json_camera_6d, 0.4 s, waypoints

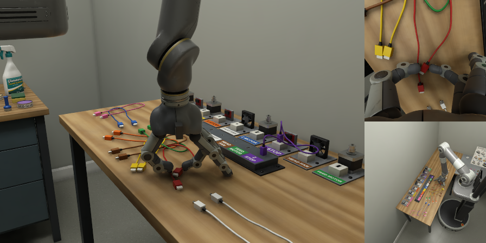R -10 111 830, 3 88 48, 99 -9 10, 19, tips 0 -23 157, 30 108 169, 0 19 160, -30 111 168. Base. Camera 378, -1 -95 -31
{"arm": {"position": [-0.010, 0.111, 0.830], "rotation": [-0.127, -0.473, 0.872, 0.991, -0.085, 0.098], "gripper": 0.019, "thumb": [0.000, -0.023, 0.157], "index": [0.030, 0.108, 0.169], "middle": [0.000, 0.019, 0.160], "ring": [-0.030, 0.111, 0.168]}, "base": [0.000, 0.000, 0.000]}

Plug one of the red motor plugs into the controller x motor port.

{"arm": {"position": [-0.012, 0.082, 0.820], "rotation": [-0.114, -0.446, 0.888, 0.993, -0.046, 0.105], "gripper": 0.019, "thumb": [0.000, -0.023, 0.158], "index": [0.030, 0.117, 0.163], "middle": [0.000, 0.020, 0.160], "ring": [-0.030, 0.118, 0.162]}, "base": [0.000, 0.000, 0.000]}
